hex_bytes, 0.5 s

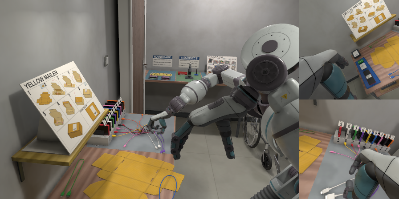R 54 756 1384, -11 97 -23, -89 0 46, 9, tips 24 37 133, 26 79 135, 8 54 93. L 152 346 538, 0 100 0, 100 0 -8, 119, tips 21 14 152, 30 -130 154, 6 -130 154. Base. Camera 825, 1 35 94, 100 -2 0

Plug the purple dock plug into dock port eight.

9094E19EA8F17BD468EC8800800800800800800800800800800800800800800800000800800800800800800800800800800800800
